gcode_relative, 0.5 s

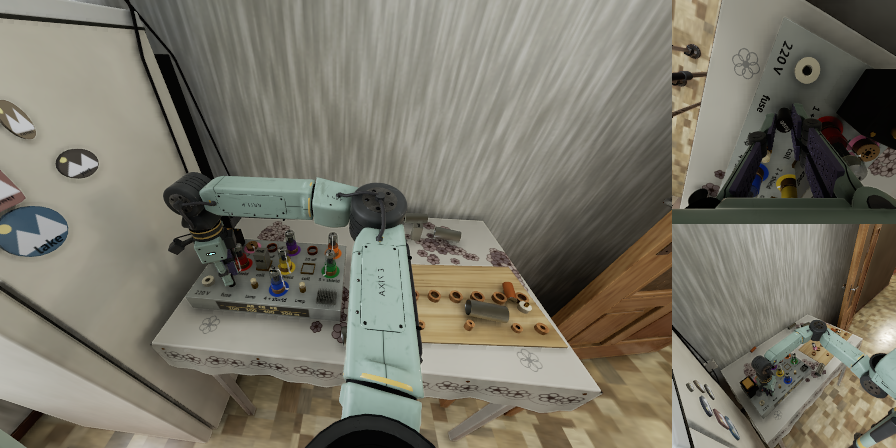R 499 430 95, 0 0 -100, 77 63 0, 19. Base. Head 20 38. Camera 237 30 566, 74 27 -62, 34 -94 0

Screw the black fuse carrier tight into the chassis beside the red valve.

G91 G1 X-0.1 Y0.4 Z-0.2 A0.1 B-0.3 C-59.8 S13.1
